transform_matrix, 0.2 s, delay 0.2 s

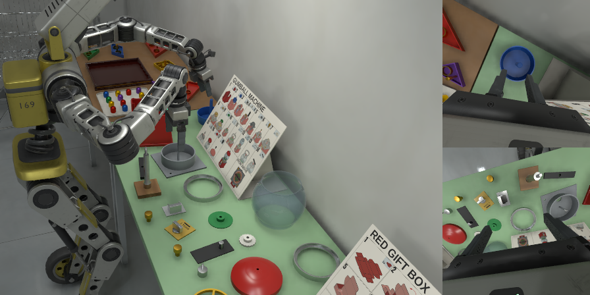R 339 -320 243, 0 1 -100, 0 100 1, 110. L 618 139 147, 31 8 -95, 24 -97 0, 40. Base. Camera -40 -1518 1024, 34 77 -54, 92 -38 5
right matrix: -1.000 -0.001 -0.001 0.339 -0.001 1.000 0.006 -0.320 0.001 0.006 -1.000 0.243; gripper: 0.110
left matrix: 0.921 0.237 0.308 0.618 0.224 -0.971 0.080 0.139 0.318 -0.005 -0.948 0.147; gripper: 0.040
base: 0.000 0.000 0.000

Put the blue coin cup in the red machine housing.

right matrix: -1.000 0.000 0.000 0.340 0.000 1.000 0.002 -0.330 0.000 0.002 -1.000 0.241
left matrix: 0.912 0.247 0.327 0.635 0.233 -0.969 0.084 0.136 0.337 -0.001 -0.941 0.128
